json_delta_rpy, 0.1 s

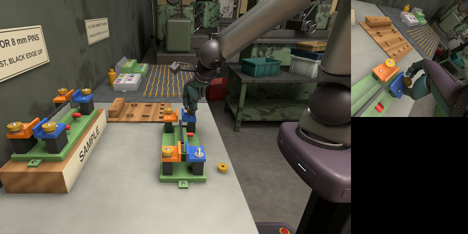R 427 -175 96, 0 1 -100, 25 -97 -1, 31, tips 15 24 124, 24 70 125, 7 70 125, -10 41 61, -22 41 55. Base. Camera 502 531 408, -3 -90 -44, -100 2 1

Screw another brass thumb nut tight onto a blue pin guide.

{"arm": {"ring": {"ring_x": 0.0, "ring_y": 0.0, "ring_z": 1.0}}}
